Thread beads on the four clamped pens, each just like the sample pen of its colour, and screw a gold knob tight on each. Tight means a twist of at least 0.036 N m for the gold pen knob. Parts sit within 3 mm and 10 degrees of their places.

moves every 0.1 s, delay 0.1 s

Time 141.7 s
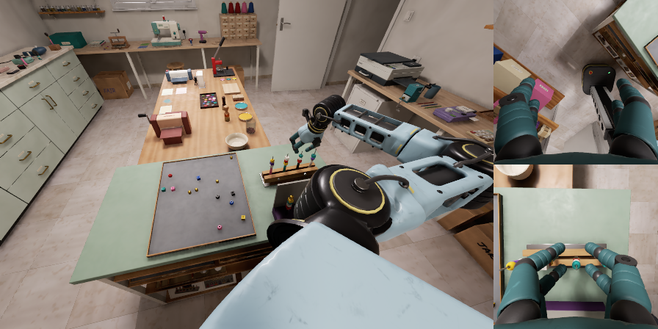C546 R554615387492593536597500523030t519476631i519522631m481524631r481477631e595560299 L381567215500600500558500581112t519566631i519434631m481434631r481566631e404539148 E446546

R453486497502497501500
R435501497503496501500
R428510497504496501500e485499535
R425514496504496501500e480498541
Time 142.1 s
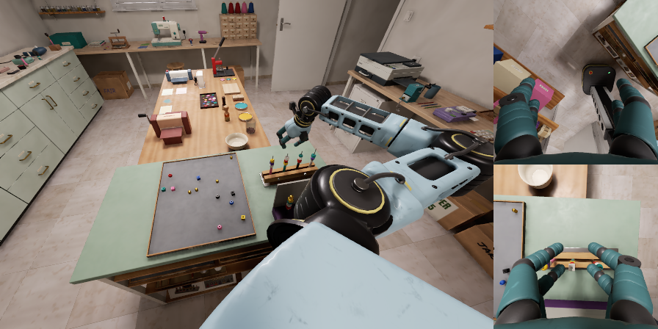C546 R538610386490592538597500526034t519475631i519525631m481525631r481475631e593559305 L381567215500600500558500581112t519566631i519434631m481434631r481566631e404539148 E446546

R425515495504496502500e475500543
R425516494504496502500
R425515495504496502500
R425515495504495502500
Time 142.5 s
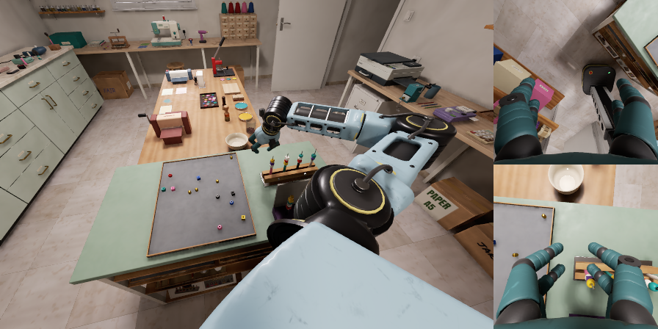C546 R511616385487590542595500530034t519475631i519525631m481525631r481475631e585559320 L382567215500600500558500581112t519566631i519434631m481434631r481566631e404539148 E446546

R425516495504495502500
R425516495504496502500
R425516495504496502500
R425515495504496502500
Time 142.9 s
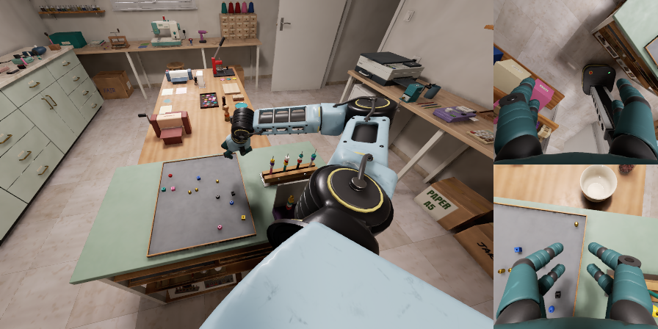C546 R485622384484588545594499535034t519475631i519525631m481525631r481475631e568557336 L382567215500600500558500581112t519566631i519434631m481434631r481566631e405539148 E446546

R425515495503495502500
R425515495504495502500e430501520
R425515495504495503500e428502513
R425515496504496503500
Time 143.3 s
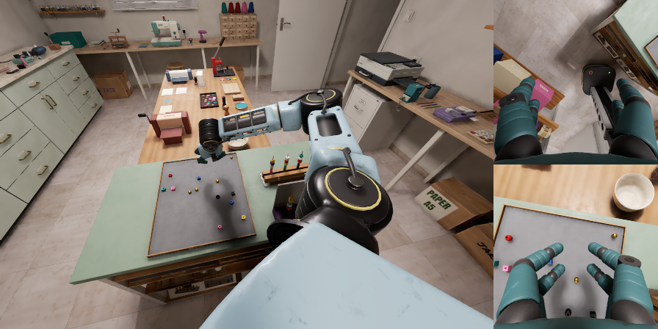C546 R459628383480586547592499540035t519475631i519525631m481525631r481475631e545557346 L382567215500600500558500581112t519566631i519434631m481434631r481566631e405539148 E446546

R426515496504496503500
R426515496504496502500
R427515496504496502500
R435517496504496502500
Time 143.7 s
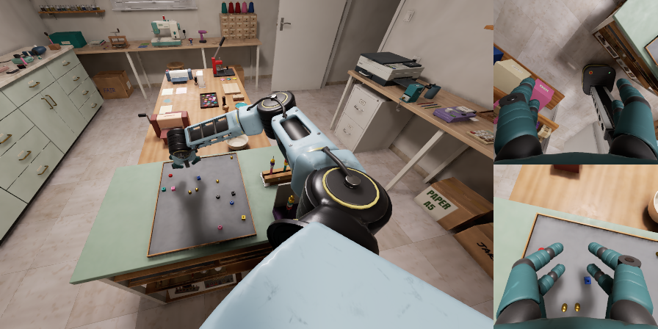C546 R432633382476583550590499544035t519475631i519525631m481525631r481475631e520559347 L382567215500600500558500581112t519566631i519434631m481434631r481566631e405539148 E446546

R445520496503496503500
R463520497
R479519499502498502500
R491512500
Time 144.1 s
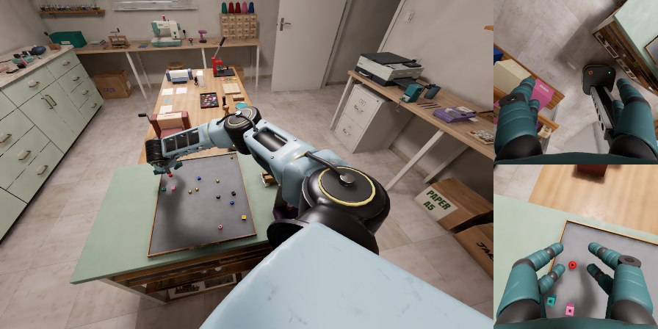C546 R414640380473582551588500547035t519475631i519525631m481525631r481475631e501566340 L382567215500600500558500581112t519566631i519434631m481434631r481566631e405539148 E446546

hold
R501501501
hold
hold
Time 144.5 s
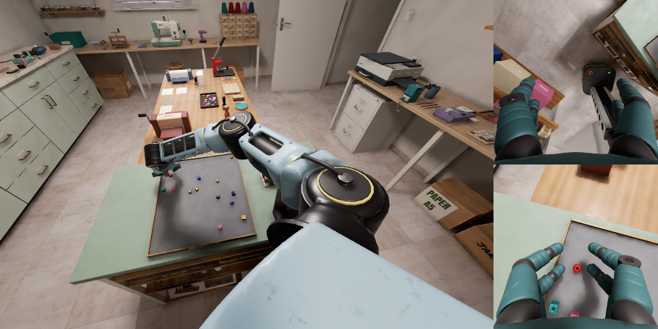C546 R412643381472581552588500548035t519475631i519525631m481525631r481475631e497568338 L382567215500600500558500581112t519566631i519434631m481434631r481566631e405539148 E446546

hold
hold
R502499500
R503499500
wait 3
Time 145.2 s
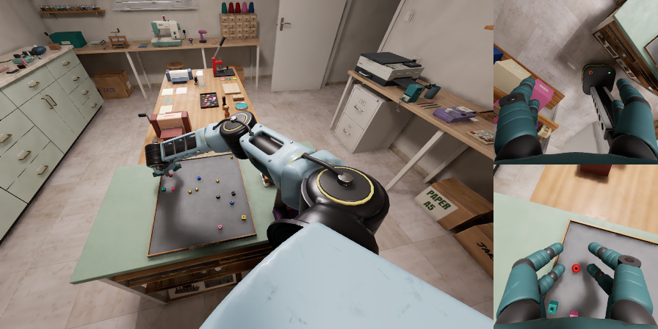C546 R413643381472581552588500548035t519475631i519525631m481525631r481475631e498568339 L382567215500600500558500581112t519566631i519434631m481434631r481566631e405539148 E446546

R501507500t500505500i500494500m500495500r500504500
R501513500
R502515499t500505500i500494500m500495500r500504500
R502510500t500505500i500494500m500495500r500504500
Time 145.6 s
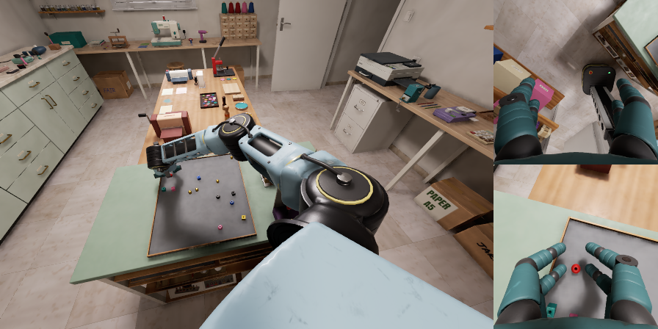C546 R413646381472581552588500548026t519479631i519521631m481522631r481478631e497569338 L382567215500600500558500581112t519566631i519434631m481434631r481566631e405539148 E446546

R502505499t500505500i500494500m500495500r500504500
Rt500505500i500494500m500495500r500504500
Rt500505500i500494500m500495500r500504500
Rt500505500i500494500m500495500r500504500
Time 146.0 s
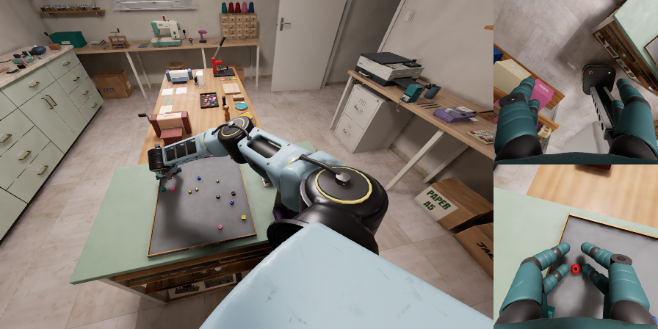C546 R413648381472581552588500548013t519485631i519514631m481516631r481483631e497571337 L382567215500600500558500581112t519566631i519434631m481434631r481566631e405539148 E446546

Rt500505500i500494500m500495500r500504500
Rt500505500i500494500m500495500r500504500
Rt500505500i500494500m500500499r500499500
Ri500498500m500498500r500501500
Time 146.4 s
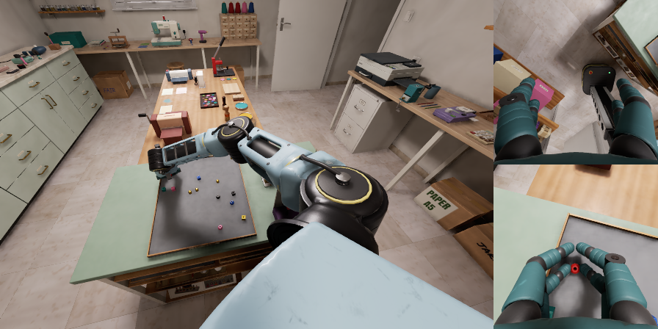C546 R413648381472581552588500548000t519492631i519507631m481513632r481485631e497571337 L382567215500600500558500581112t519566631i519434631m481434631r481566631e405540148 E446546

R501500500t500503498i500495497m500493497r500506498
Rt500505497i500490495m500488496r500512496
Ri500492496m500490496r500510497
Rt500501499i500497498m500494498r500505498
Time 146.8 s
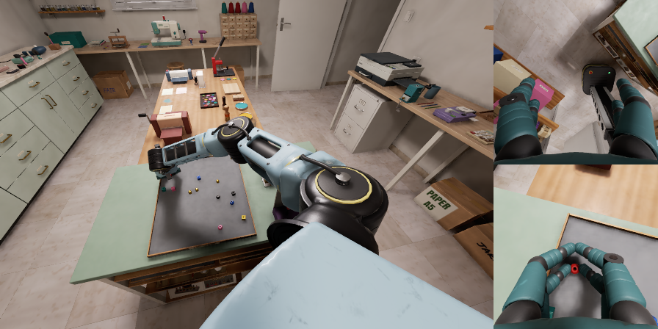C546 R413648381472581552588500548000t519493631i519505631m481511631r481485631e497571337 L382567215500600500558500581112t519566631i519434631m481434631r481566631e405540148 E446546

Rr500505498
R501496500
R501488500
R508478500
R521470501500501500500
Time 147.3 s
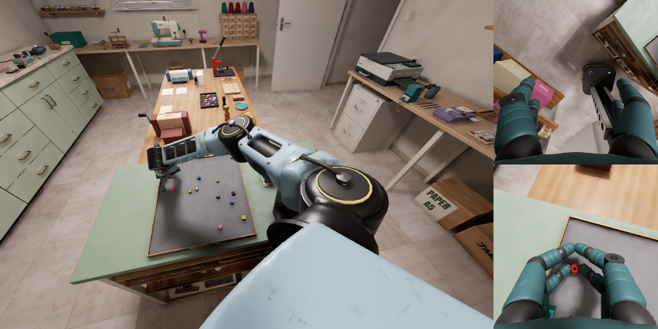C546 R413646381472581552588500548000t519493630i519506630m481511631r481485631e497570337 L382567215500600500558500581112t519566631i519434631m481434631r481566631e405539148 E446546

R538467504500502500500
R557470507500503500500
R570475508500504500500e566478520
R577478509499504500500
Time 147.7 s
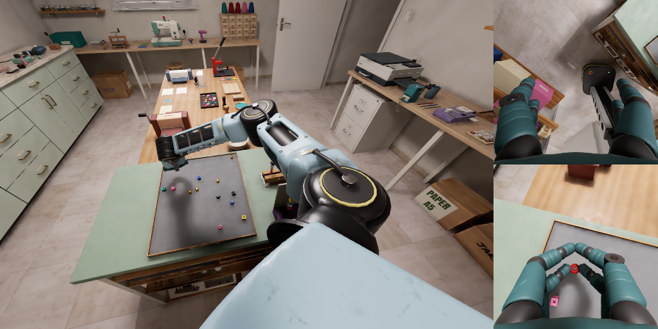C546 R427635382473580553589500546000t519493630i519506630m481511631r481485631e510563345 L382567215500600500558500581112t519566631i519434631m481434631r481566631e405540148 E446546

R579479508499504499500
R579480507499504499500
R579481506500504499500
R579481506500504499500
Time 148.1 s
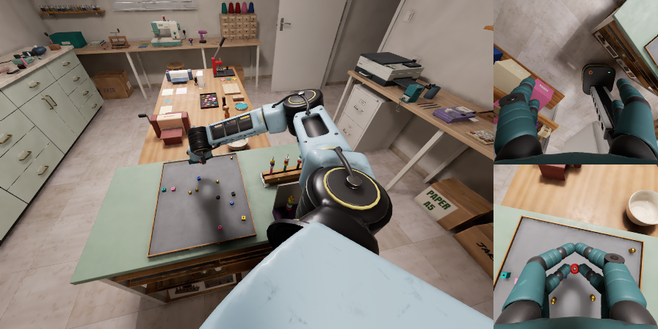C546 R453628385475581554591500542000t519493630i519506630m481511631r481485631e536558348 L382567215500600500558500581112t519566631i519434631m481434631r481566631e405540147 E446546

R580482505499504499500
R580482504499504500500
R580483503500504500500e567504460
R580483503500505499500e564507454
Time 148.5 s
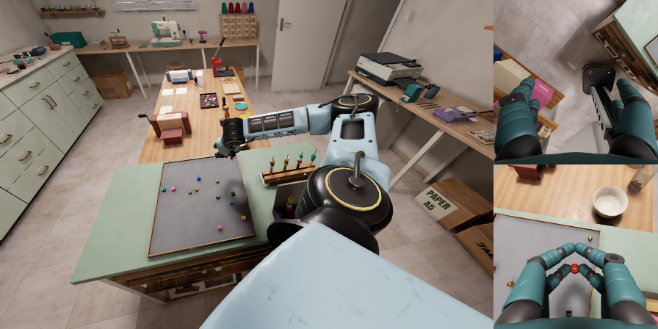C546 R481622387477581554593501538000t519493630i519506630m481511631r481485631e562557340 L382567215500600500558500581112t519566631i519434631m481434631r481566631e405540147 E446546

R580484502500505499500
R580485501499504499500
R580486499500504500500
R581486499500504500500e538499439
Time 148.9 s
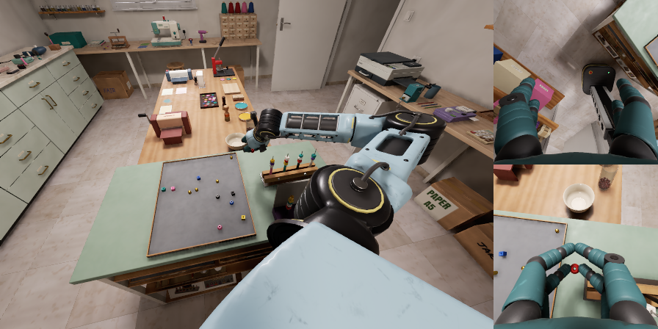C546 R508616388480581555594500533000t519493630i519506630m481511631r481485631e583558323 L382567215500600500558500581112t519566631i519434631m481434631r481566631e404539148 E446546

R581487498500504499500e531499439
R581487497500504499500e523498442
R581488496500504499500e518497443
R581489495500504500500e512496448
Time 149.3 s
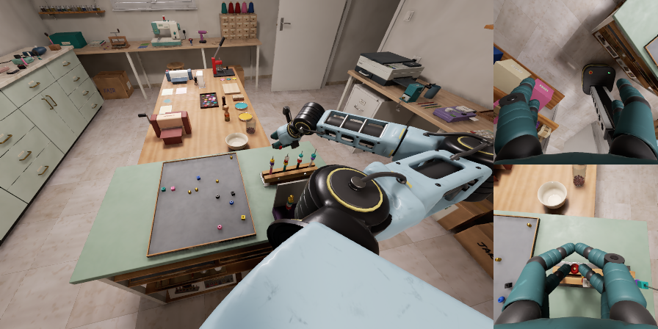C546 R536611387483581556596500529000t519493630i519506630m481511631r481485631e595558302 L381567215500600500558500581112t519566631i519434631m481434631r481566631e404539148 E446546

R573490496500504500500e508494457
R556493496e504491472
R540496497500502499500e501472484
R530498496e494436497
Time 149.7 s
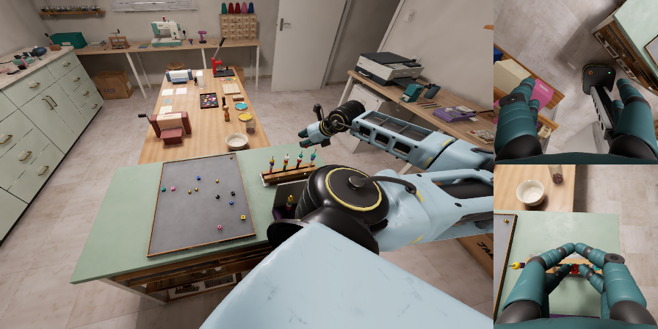C546 R559609386484581557597501526000t519493630i519506630m481511631r481485631e598556286 L381567215500600500558500581112t519566631i519434631m481434631r481566631e404539148 E446546

R527499497500502500500e483411510
R525502498500502500500e482429512
R521505499e488464508
R514505499e496490502
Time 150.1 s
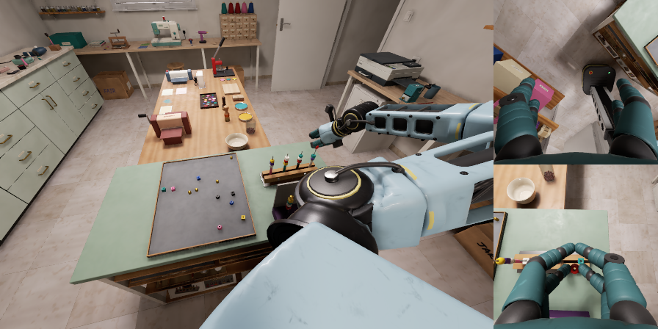C546 R569609385486581557597500524000t519493630i519506630m481511631r481485631e595533287 L382567215500600500558500581112t519566631i519434631m481434631r481566631e404539148 E446546

Re499498500
hold
hold
hold
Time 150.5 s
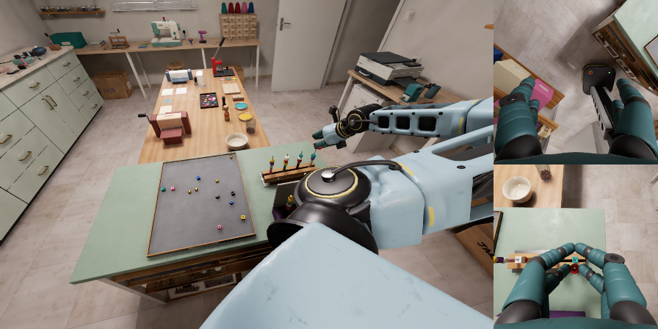C546 R571610385486581557597500523000t519493630i519506630m481511631r481485631e593530288 L381567215500600500558500581112t519566631i519434631m481434631r481566631e404539148 E446546

hold
R500500499
R499500499
R499500498
hold
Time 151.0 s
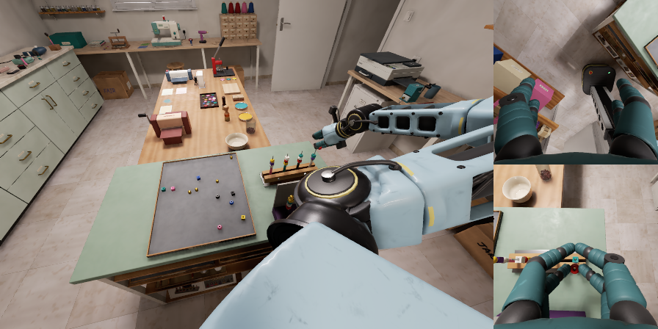C546 R571610385486581557597500523000t519493630i519506630m481511631r481485631e593530288 L381567215500600500558500581112t519566631i519434631m481434631r481566631e404539148 E446546

hold
hold
R499501508
R499502515
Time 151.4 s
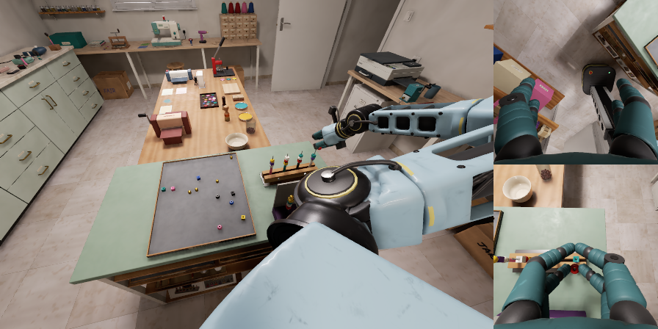C546 R571610385486581557597500524000t519493630i519506630m481511631r481485631e593530288 L381567215500600500558500581112t519566631i519434631m481434631r481566631e404539148 E446546

R499504514
R500504508
R500504502
R500504499
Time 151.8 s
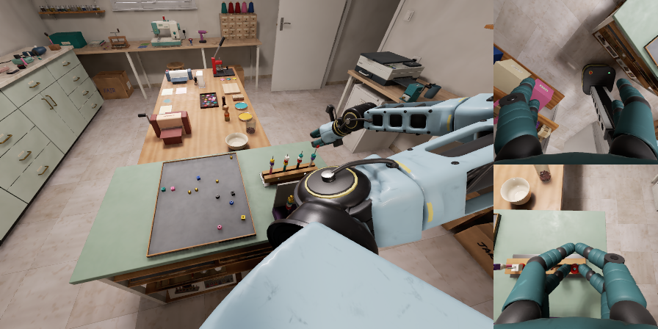C546 R570612389486581557597500524000t519493630i519506630m481511631r481485631e593531292 L381567215500600500558500581112t519566631i519434631m481434631r481566631e404539148 E446546

R500506498
R500508499
R500511499
R500514499
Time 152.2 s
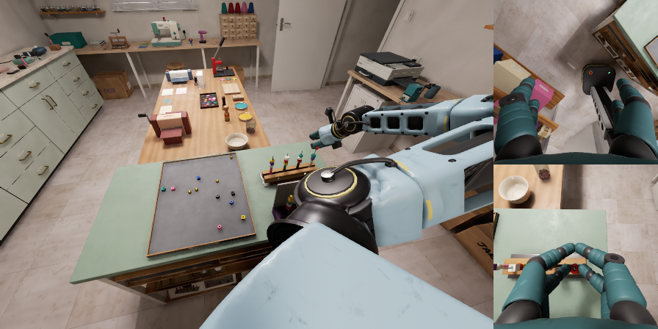C546 R570614389486581557597500523000t519493630i519506630m481511631r481485631e593531293 L381567215500600500558500581112t519566631i519434631m481434631r481566631e404539148 E446546

R501515499
R501515499
R500513499
R500509499
